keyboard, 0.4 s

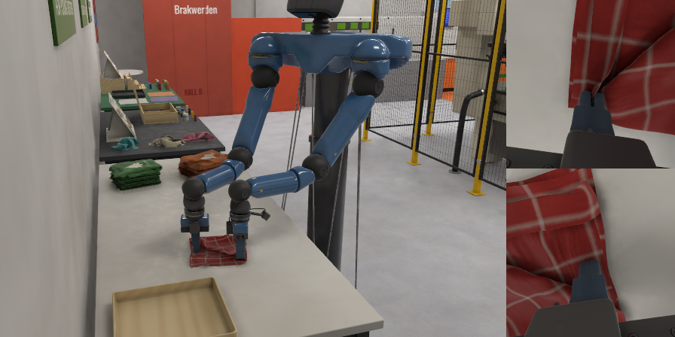R -201 783 1491, 0 100 0, -100 0 -6, 0. L -45 774 1432, 0 100 -7, -5 7 100, 2. Base. Camera 800, 0 31 95, 100 0 0

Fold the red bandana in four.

R> d1 r3 w1 L> x1
